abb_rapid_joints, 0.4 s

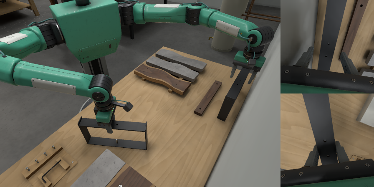R joints 108 31 -115 92 -75 75 5, 631 -155 890, 0 -1 -100, 78 -63 0, 40. L joints 94 42 -91 49 -89 93 -62, 755 475 928, 0 0 -100, -94 -35 0, 69. Torso joints 536. Base. Camera 1068 -246 1471, -63 34 -69, 52 85 -5
T_ROB_R: MoveAbsJ [107.8,30.9,-114.8,92.3,-75.4,74.7,5.1], vmax, fine, tool0;
T_ROB_R: g_MoveTo 39.8;
T_ROB_L: MoveAbsJ [94.1,41.8,-90.8,49.1,-89.0,93.4,-62.1], vmax, fine, tool0;
T_ROB_L: g_MoveTo 69.0;
Set_torso [536.1];
Set_base [0.0,0.0,0.0];

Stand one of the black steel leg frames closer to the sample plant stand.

T_ROB_R: MoveAbsJ [107.8,30.9,-114.7,92.2,-75.3,74.9,5.1], vmax, fine, tool0;
T_ROB_R: g_MoveTo 65.8;
T_ROB_L: MoveAbsJ [93.3,42.6,-90.8,50.4,-89.3,92.0,-61.1], vmax, fine, tool0;
Set_base [0.0,-0.1,0.0];
